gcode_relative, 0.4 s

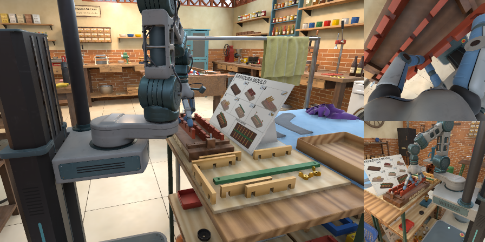R 333 153 894, 0 -4 -100, -100 -4 1, 5, tips 0 -12 157, 122 0 140, 0 12 157, -121 0 140. Base. Camera 123 -736 1187, 22 92 -31, 97 -23 -1

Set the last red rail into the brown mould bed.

G91 G1 X0.4 Y1.6 Z-2.7 A0.0 B0.0 C0.0 S0.0
M100 (thumb) 0.0 -0.5 1.5
M100 (middle) 0.0 -1.1 -1.1
M100 (ring) 1.2 0.0 0.6
